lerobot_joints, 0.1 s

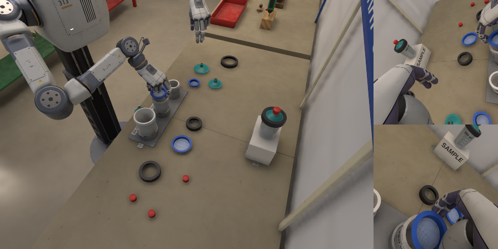R joints 59 15 -79 112 27 -91 70, 466 65 1044, 0 0 -100, 96 29 0, 70, tips 15 2 125, 24 87 125, 6 87 126, -10 41 61, -21 40 55. L joints 71 88 -64 123 93 -59 2, 451 331 1190, 0 0 -100, -84 55 0, 88, tips 15 5 124, 24 -98 126, 6 -98 125, -10 -40 66, -22 -39 59. Torso joints 849. Base. Camera 1038 -412 1731, -41 47 -78, 76 65 -1
{"right_j1.pos": 59.0, "right_j2.pos": 15.1, "right_j3.pos": -79.3, "right_j4.pos": 111.9, "right_j5.pos": 27.1, "right_j6.pos": -90.5, "right_j7.pos": 70.0, "right_grip.pos": 73, "right_thumb_x.pos": 14.9, "right_thumb_y.pos": 1.8, "right_thumb_z.pos": 124.7, "right_index_x.pos": 23.6, "right_index_y.pos": 86.7, "right_index_z.pos": 125.5, "right_middle_x.pos": 6.0, "right_middle_y.pos": 86.8, "right_middle_z.pos": 125.6, "right_ring_x.pos": -9.9, "right_ring_y.pos": 40.9, "right_ring_z.pos": 60.8, "right_little_x.pos": -21.4, "right_little_y.pos": 40.5, "right_little_z.pos": 55.2, "left_j1.pos": 71.3, "left_j2.pos": 88.5, "left_j3.pos": -64.1, "left_j4.pos": 123.1, "left_j5.pos": 92.5, "left_j6.pos": -59.2, "left_j7.pos": 1.9, "left_grip.pos": 91, "left_thumb_x.pos": 15.2, "left_thumb_y.pos": 4.6, "left_thumb_z.pos": 124.4, "left_index_x.pos": 23.7, "left_index_y.pos": -97.8, "left_index_z.pos": 125.5, "left_middle_x.pos": 6.2, "left_middle_y.pos": -98.1, "left_middle_z.pos": 125.2, "left_ring_x.pos": -10.1, "left_ring_y.pos": -39.9, "left_ring_z.pos": 66.1, "left_little_x.pos": -21.7, "left_little_y.pos": -39.1, "left_little_z.pos": 59.2, "t1.pos": 849.0, "forward.pos": 0.0, "left.pos": 0.0, "turn_left.pos": 0.0}

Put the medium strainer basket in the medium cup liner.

{"right_j1.pos": 58.6, "right_j2.pos": 14.8, "right_j3.pos": -79.5, "right_j4.pos": 111.5, "right_j5.pos": 26.6, "right_j6.pos": -89.7, "right_j7.pos": 70.0, "right_grip.pos": 57, "right_thumb_x.pos": 15.1, "right_thumb_y.pos": 5.0, "right_thumb_z.pos": 125.7, "right_index_x.pos": 23.1, "right_index_y.pos": 84.8, "right_index_z.pos": 125.6, "right_middle_x.pos": 6.1, "right_middle_y.pos": 85.8, "right_middle_z.pos": 125.5, "right_ring_x.pos": -10.0, "right_ring_y.pos": 41.1, "right_ring_z.pos": 60.5, "right_little_x.pos": -21.1, "right_little_y.pos": 40.5, "right_little_z.pos": 55.2, "left_j1.pos": 71.3, "left_j2.pos": 88.5, "left_j3.pos": -64.1, "left_j4.pos": 123.1, "left_j5.pos": 92.6, "left_j6.pos": -59.2, "left_j7.pos": 1.9, "left_grip.pos": 91, "left_thumb_x.pos": 15.3, "left_thumb_y.pos": 4.6, "left_thumb_z.pos": 124.4, "left_index_x.pos": 23.6, "left_index_y.pos": -97.3, "left_index_z.pos": 125.5, "left_middle_x.pos": 6.3, "left_middle_y.pos": -98.5, "left_middle_z.pos": 125.2, "left_ring_x.pos": -10.1, "left_ring_y.pos": -39.9, "left_ring_z.pos": 65.8, "left_little_x.pos": -21.3, "left_little_y.pos": -39.6, "left_little_z.pos": 58.9, "t1.pos": 849.1, "forward.pos": 0.0, "left.pos": 0.0, "turn_left.pos": 0.0}
